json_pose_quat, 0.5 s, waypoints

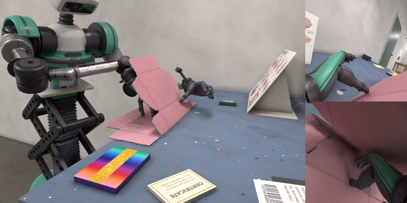R 527 76 797, 2 2 -100, 97 26 3, 50, tips 15 16 124, 22 84 126, 4 79 126, -12 80 122, -27 82 109. L 635 231 862, 28 -90 -34, -88 -10 -47, 96, tips 22 14 123, 21 -106 124, 4 -106 126, -12 -107 122, -28 -104 102. Base. Camera 1134 -610 1089, -63 73 -25, 75 66 1
{"right": {"position": [0.527, 0.076, 0.797], "rotation": [0.004, 0.610, 0.793, 0.013], "gripper": 0.050, "thumb": [0.015, 0.016, 0.124], "index": [0.022, 0.084, 0.126], "middle": [0.004, 0.079, 0.126], "ring": [-0.012, 0.080, 0.122], "little": [-0.027, 0.082, 0.109]}, "left": {"position": [0.635, 0.231, 0.862], "rotation": [0.209, 0.512, -0.637, 0.537], "gripper": 0.096, "thumb": [0.022, 0.014, 0.123], "index": [0.021, -0.106, 0.124], "middle": [0.004, -0.106, 0.126], "ring": [-0.012, -0.107, 0.122], "little": [-0.028, -0.104, 0.102]}, "base": [0.000, 0.000, 0.000]}

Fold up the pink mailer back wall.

{"right": {"position": [0.527, 0.073, 0.780], "rotation": [0.002, 0.609, 0.793, 0.002], "gripper": 0.024, "thumb": [0.017, 0.038, 0.120], "index": [0.021, 0.074, 0.125], "middle": [0.004, 0.073, 0.124]}, "left": {"position": [0.624, 0.228, 0.861], "rotation": [0.163, 0.477, -0.660, 0.557], "thumb": [0.017, 0.021, 0.120]}}
